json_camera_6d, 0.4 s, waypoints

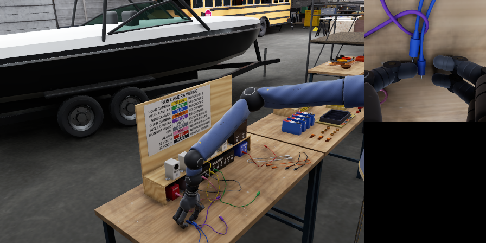R 25 501 1538, -10 91 40, -75 20 -63, 22, tips 0 -23 158, 15 21 160, -15 21 160. Base. Camera 1012, -5 -94 -35
{"arm": {"position": [0.025, 0.501, 1.538], "rotation": [0.654, 0.366, -0.662, -0.750, 0.199, -0.631], "gripper": 0.022, "thumb": [0.000, -0.023, 0.158], "index": [0.015, 0.021, 0.160], "middle": [-0.015, 0.021, 0.160]}, "base": [0.000, 0.000, 0.000]}

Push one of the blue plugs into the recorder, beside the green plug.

{"arm": {"position": [0.027, 0.502, 1.539], "rotation": [0.655, 0.366, -0.661, -0.749, 0.201, -0.631], "gripper": 0.016, "thumb": [0.000, -0.019, 0.158], "index": [0.015, 0.018, 0.160], "middle": [-0.015, 0.017, 0.160]}, "base": [0.000, 0.000, 0.000]}
